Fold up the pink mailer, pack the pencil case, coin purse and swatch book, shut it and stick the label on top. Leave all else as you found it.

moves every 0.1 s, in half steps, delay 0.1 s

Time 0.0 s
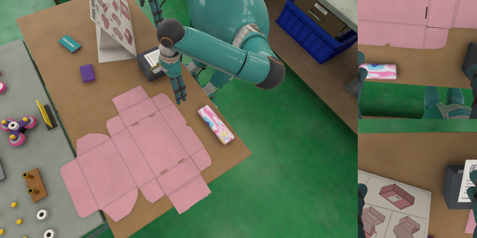C566 R479678455499600499557500418126t500425646i512574647m488574647e446634519 L503669356500600500443500582126t500575645i512426647m488426647e574631343

hold
R500496500e495504496 L500496500
R500484500e489508488 L501484502e492508491
R501470502e487502485 L501468502e488508486
R502458499e488492484 L502458499498500501500e487494489
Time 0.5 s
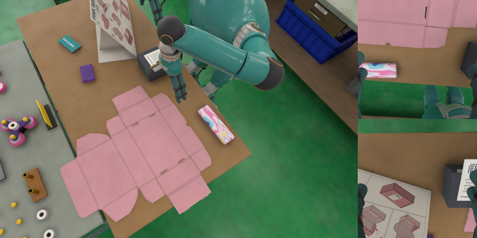C566 R479675455499600499557500418126t500425646i512574647m488574647e444635518 L503665356500600500443500582126t500575645i512426647m488426647e572632341

R502448499498500501500e493482483 L500446500e486482496
R501448502e495478487 L501446502e487478498
R501452502e499474489 L500450500e491474500
R500456500e501470493 L500456500e494470501
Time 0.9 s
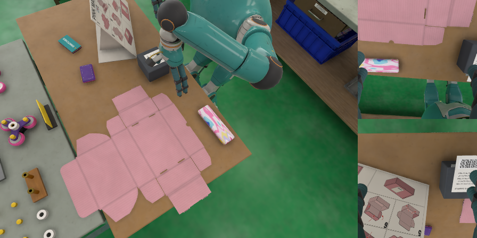C566 R480663455499600498557499418126t500425646i512574647m488574647e443630515 L503653356499600500443500582126t500575645i512426647m488426647e570627341

R500456500e501468493 L500456500500500500500e495468503
R500456500e502466496 L502454499e498466504
R500456500e504466495 L501454502e498466504
R503458501e505466497 L501458502e498466504
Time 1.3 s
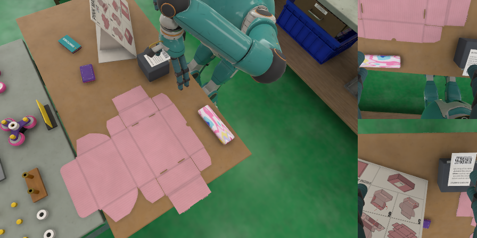C566 R480654455499600499557500418126t500425646i512574647m488574647e444623514 L504643357499600500443500582126t500575645i512426647m488426647e569620342

R500456500e506464499 L500458500e498464505
R499460498e507466501 L499462498e499464507
R499472498e507474501 L497472499e502466508
R497486499502500499500e503490498 L497488499502500499500e501476506
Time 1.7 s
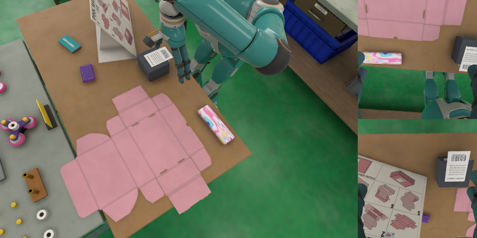C566 R480645455499600499557500418126t500425646i512574647m488574647e445616514 L504635356499600500443500582126t500575645i512426647m488426647e569612343

R497498499e499506494 L496502498e498492501
L498506497
L499500498500500500500
hold
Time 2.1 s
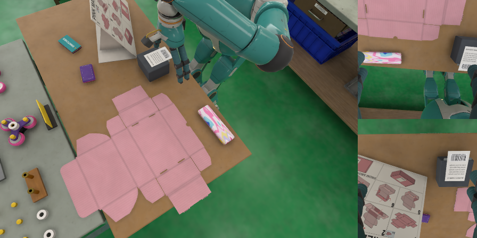C566 R479646455499600499557500418126t500425646i512574647m488574647e445617513 L503636356500600501443499582126t500575645i512426647m488426647e569611343

hold
R500498500 L501496502
B500502500
B501506500
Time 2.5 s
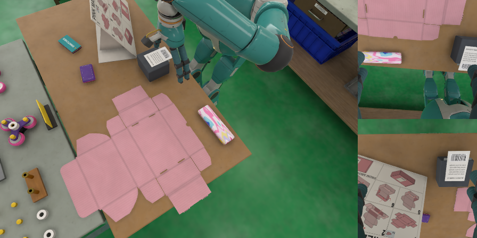C566 R479645455499600499557500418126t500425646i512574647m488574647e445617513 L503636356500600501443499582126t500575645i512426647m488426647e569611343

B502510499
B503514499
B504518499
B504521499
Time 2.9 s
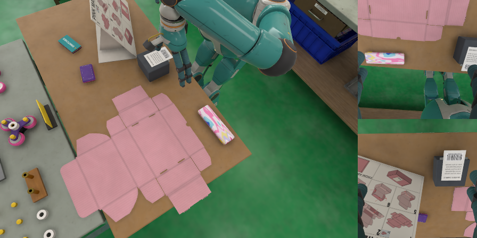C566 R481645450499600499557500418126t500425646i512574647m488574647e448617508 L505636351500600501443499582126t500575645i512426647m488426647e571611338

B505524499
B505526498
B506529498
B506532498
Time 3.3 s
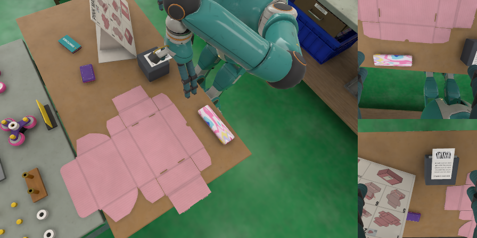C566 R487645438499600499557500418126t500425646i512574647m488574647e452617498 L510636339500600501444499583126t500575645i512426647m488426647e575611327

B507534498
B507535498
B508537498
B508538498
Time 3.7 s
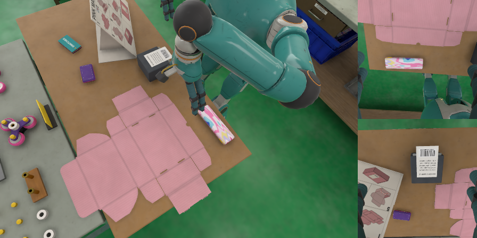C566 R493645424499600499556500417126t500425646i512574647m488574647e459617485 L515636325500600501444499583126t500575645i512426647m488426647e580611313

B508539498
B508539498
B508539497
B507538497
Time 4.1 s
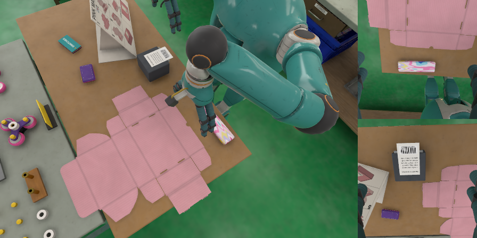C566 R498645410499600499556500417126t500425646i512574647m488574647e465617470 L520636311500600501445499583126t500575645i512426647m488426647e586611297

B507538498
B507537498
B507535498
B507533498
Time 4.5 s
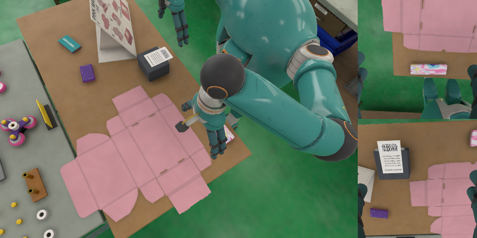C566 R505645394499600499555500416126t500425646i512574647m488574647e472617456 L526636295500600501445499584126t500575645i512426647m488426647e591611282

B507531498
B506528498
B505526498
B504523499
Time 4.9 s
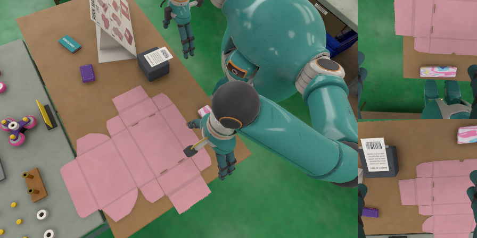C566 R509645385499600499554500416126t500425646i512574647m488574647e477617445 L530636285500600501446499584126t500575645i512426647m488426647e595611271

B504520499
B503516499
B503512499
B502509500
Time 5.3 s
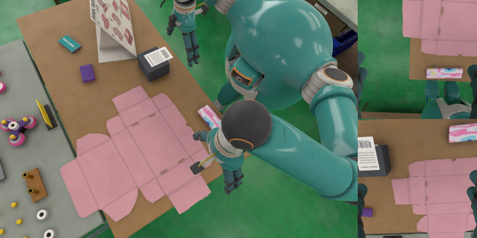C566 R512645378499600499554500416126t500425646i512574647m488574647e480617438 L532636279500600501446499584126t500575645i512426647m488426647e597611264

hold
B500502500
hold
hold
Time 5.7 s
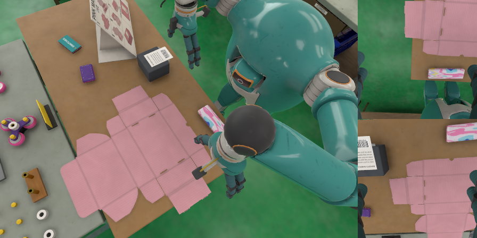C566 R512645377499600499554500416126t500425646i512574647m488574647e480617437 L533636278500600501446499584126t500575645i512426647m488426647e598611263

hold
Rt500502500i500498500m500498500 L481522511502486503500t500497500i500503500m500503500e498496501
Rt500511500i500489500m500489500e501496502 L460544523504472507500t500489500i500511500m500511500e496490505
Rt500512500i500488500m500488500 L450554529503466510500t500488500i500512500m500512500e492490507
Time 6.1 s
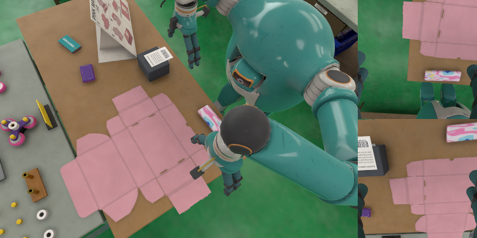C566 R512645377499600499554500416123t500429646i512570647m488570647e481616437 L529640280497600502438497578123t500571646i512431647m488431647e598610263

Rt500510499i500489499m500489499 L450556526503466510500t500490500i500511500m500511500
Rt500507499i500490499m500490499 L451550528504466511500t500493500i500511500m500511500
Rt500506500i500489500m500489500 L453556527505466509500t500494500i500511500m500511500
Rt500506500i500488500m500488500 L451552528503466510500t500494500i500511500m500511500
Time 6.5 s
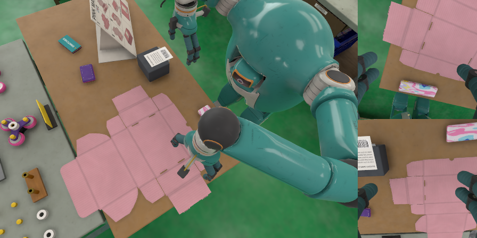C566 R512645377499600499554500416096t500441645i512555646m488555646e480616437 L518652286490599503420490560096t500559646i512446647m488446647e593613264

Rt500506500i500487500m500487500 L451552528503466510500t500494500i500511500m500511500
Rt500508500i500488500m500488500 L451554528503466510500t500493500i500511500m500511500
Rt500508500i500488500m500488500 L452554525504466511500t500492500i500511500m500511500
Rt500509500i500488500m500488500 L451554528504466511500t500491500i500512500m500512500
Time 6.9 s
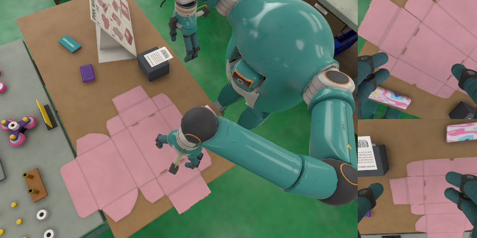C566 R512645377499600499554500416070t500451646i512538647m488538647e481616437 L506665293482598502408482534072t500550646i512460647m488460647e587617265

Rt500509500i500488500m500488500 L451552528503466510500t500491500i500512500m500512500
Rt500509500i500488500m500488500 L451552528503466510500t500491500i500512500m500512500
Rt500509500i500494500m500494500 L451552528503466510500t500491500i500513500m500513500
Rt500512500i500495500m500495500 L451554528503466510500t500489500i500511500m500511500
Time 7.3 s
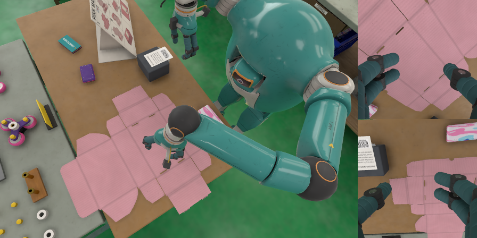C566 R512645377499600499554500416049t500460646i512527647m488527647e481616437 L497675298476597500404476513050t500540646i512473647m488473647e579622268

Rt500512500i500496500m500496500 L451554528504466511500t500488500i500506500m500506500
Rt500512500 L451554528504466511500t500487499i500504499m500504499
Rt500507498i500493498m500493498 L455548526503470510500t500494499
Rt500503500i500499500m500499500 L472530516503480505500t500492498i500508498m500508498
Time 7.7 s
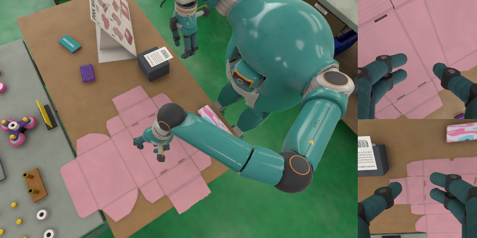C566 R512645377499600499554500416031t500474645i512522646m488522646e481616437 L486686304470595496405470488030t500526645i512480646m488480646e571628273

Rt500508498i500495499m500495499 L491510505t500497500i500501500m500501500
Rt500517495i500489497m500489497 Lt500496501i500499501m500499501
Rt500500501i500502501m500502501 L502500499t500493498i500503499m500503499
Lt500498500i500498500m500498500
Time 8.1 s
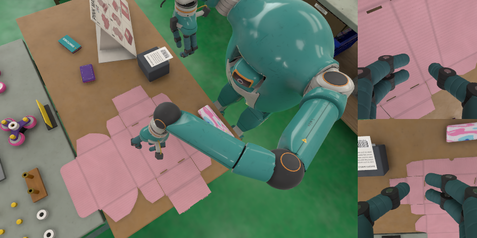C566 R513645377499600499554500416013t500485643i512515645m488515645e481616437 L485687305470595495406469485022t500521645i512482646m488482646e570629274

R499500498t500491503
R496502493496502500500
R493504483491504500500
R488506475488508500500
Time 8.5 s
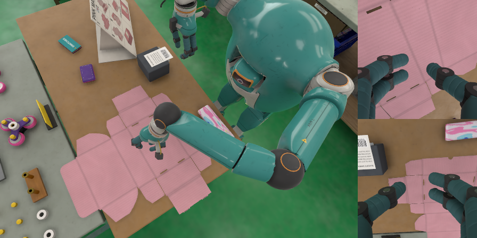C566 R511646374499600495553497415029t500476646i512523647m488523647e480617437 L485687305469595495406469485023t500521645i512480646m488480646e570629274

R482506464484510500500
R477506456478512501500
R470506448474514503500
R463504443470514503500e498512513
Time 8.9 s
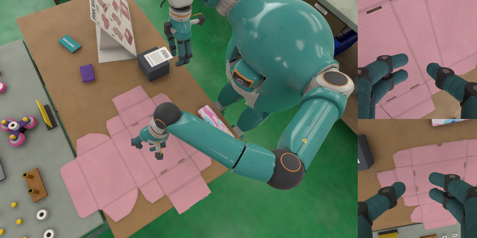C566 R507647366497598482546485412029t500476646i512523647m488523647e480620438 L485687305470595495406469485023t500521645i512480646m488480646e570629273

R453504437466516505500e498512517
R444498433463516507500e499512514
R435494431459516509500e498516517
R426490431457516513500e498518517
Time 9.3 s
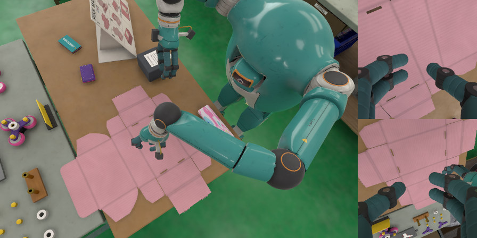C566 R495646351489590457537464414029t500476646i512523647m488523647e479623440 L485687305470595495406469485023t500521645i512480646m488480646e570629274

R416482433454516517500e498520517
R409476437454514519500e498522522
R404468444452512525500e499522523
R402462450452510529500e499522523
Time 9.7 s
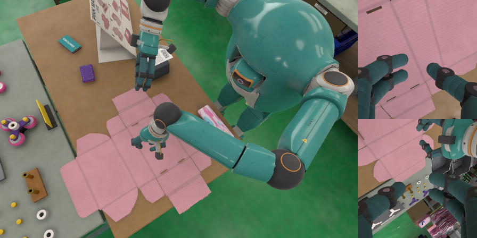C566 R476640337472569433536443427029t500476646i512523647m488523647e479627444 L485687304469595495406469485023t500521645i512480646m488480646e570628274

R403460459454508533500e499524523
R407454470455504539500e501524522
R416452481458500544500e502524529
R430456489463496549500e503524526
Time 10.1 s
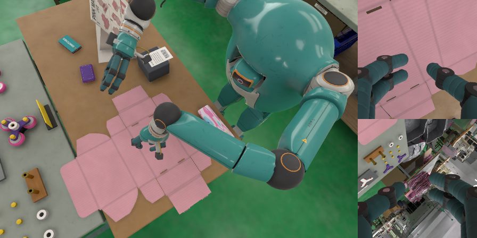C566 R456630329456535417551434445029t500476646i512523647m488523647e479632449 L485687305469595495406469485023t500521645i512480646m488480646e570629274

R442462496470490552500e503526526
R459470500475486553500e504526528
R475484505482482557500e505526525
R492496509489478557500e506524527
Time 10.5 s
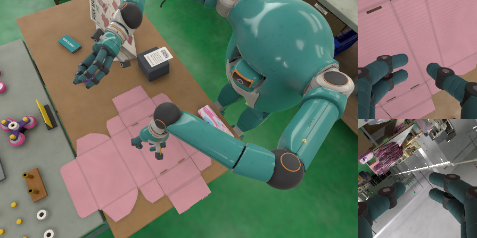C566 R447622329460499408583456465030t500476646i512523647m488523647e480636454 L485687305469595495406469485023t500521645i512480646m488480646e570629274

R508518509498472557500e506522527
R523532508504468555500e506518522
R547522501508462555500
R573504491515456554500
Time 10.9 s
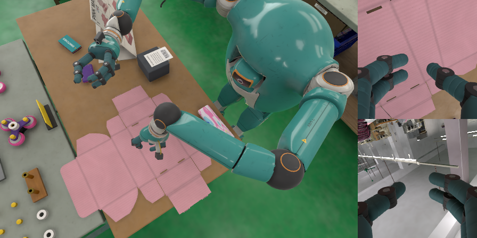C566 R452627330483491402598489484030t500476646i512523647m488523647e481639459 L485687305469595495406469485023t500521645i512480646m488480646e570629273

R591492485518450552500e499462489
R591494490526450550500e499454487
R576516500536456546500e500452484
R554532513542464545500e503448485
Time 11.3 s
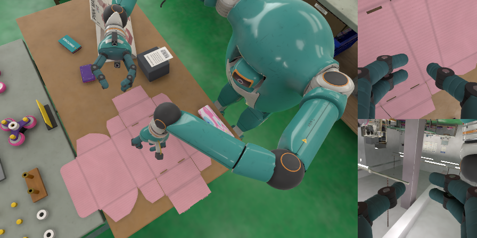C566 R471628328517510402595525520030t500476646i512523647m488523647e481630456 L485687304470595495406469485023t500521645i512480646m488480646e570629274

R531546526548472544500e505450488
R507548537551480542500e506454490
R486550545552488539500e507458492
R468540553552496539500e509460495
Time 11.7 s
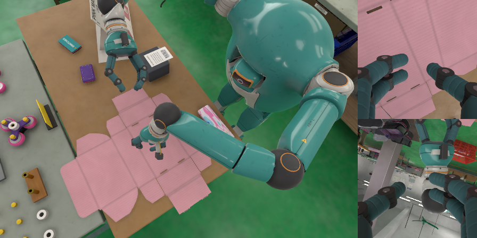C566 R474639336522550417580540546030t500476646i512523647m488523647e482621454 L485688305470595496406469485023t500521645i512480646m488480646e570629273

R454532561553504537500
R445524566551510533500
R439512567546516532500
R439504567540518530500
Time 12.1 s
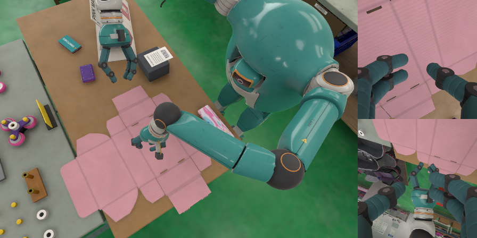C566 R460645352498582443573540555030t500476646i512523647m488523647e484613454 L485687304470595495406469485023t500521645i512480646m488480646e570629273

R443494565535520526500
R446488563532520523500
R452484557528520521500
R460482551523520519500
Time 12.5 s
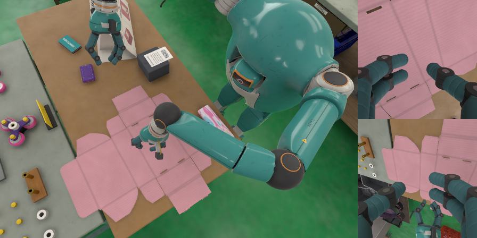C566 R449643366477590464574540553030t500476646i512523647m488523647e486608454 L485687305470595495406469485023t500521645i512480646m488480646e570629273

R466482542519518517500
R472484536515514514500
R479486528510510510500
R488490519507508505500
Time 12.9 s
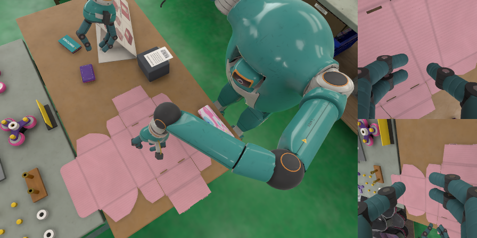C566 R443639373465591475576542550030t500476646i512523647m488523647e487606455 L485687305470595495406469485023t500521645i512480646m488480646e570629273

R493496508504504502500
hold
hold
R495540482
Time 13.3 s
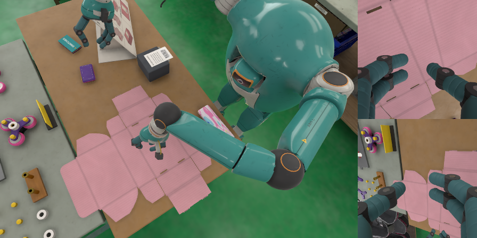C566 R442639374465591477576542549030t500476646i512523647m488523647e488606455 L485687305470595495406469485023t500521645i512480646m488480646e570629273

R489578465
R484596456
R484592456e484522468
R485594458
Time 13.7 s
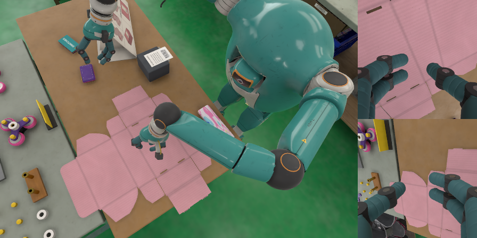C566 R439657366465591477576542549030t500476646i512523647m488523647e484611449 L485687304470595495406469485023t500521645i512480646m488480646e570629273

R485592458
R485596458
R484594456
R485594458
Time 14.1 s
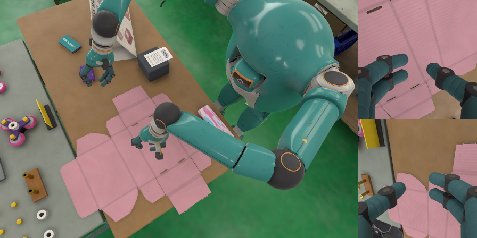C566 R436678356465591477576542549030t500476646i512523647m488523647e480619440 L485687305470595495406469485023t500521645i512480646m488480646e570629274

R487586461
R492554474
hold
hold
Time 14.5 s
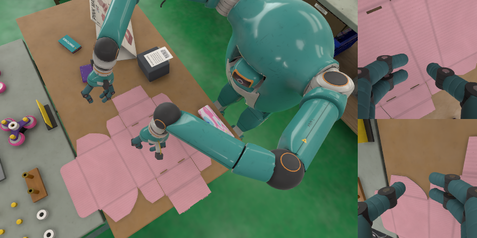C566 R434689351465591477576542549030t500476646i512523647m488523647e478625433 L485687305469595495406469485023t500521645i512480646m488480646e570629274

hold
hold
hold
R500512500 L495534515
R503522501 L490566527
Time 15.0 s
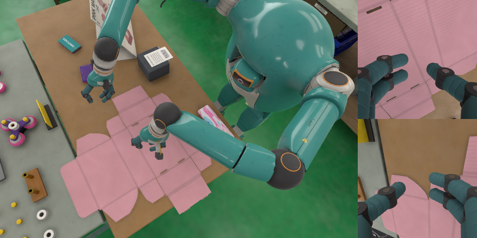C566 R434689351465591477576542549030t500476646i512523647m488523647e478625433 L485688305469595495406469485023t500521645i512480646m488480646e569630274

R503528501 L487584533
R502524499 L487576530
R502526499 L492572526
R502526499 L493562516
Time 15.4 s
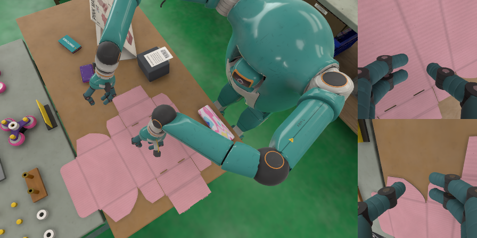C566 R435695351465591477576542549030t500476646i512523647m488523647e478628433 L482705311470595495406469485023t500521645i512480646m488480646e564639278

R502526499e499504494 L498554508
R502526499 L499546503
R504524500500498500500 L500530500
R504524500 L500518500
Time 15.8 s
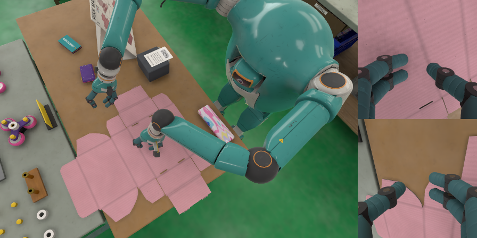C566 R435701351465591477576542550030t500476646i512523647m488523647e478630432 L482716313470595495406469485023t500521645i512480646m488480646e563644279

R503526501 L500512500
R502526499 L500512500
R502526499 L499512498
R502524499 L500512500
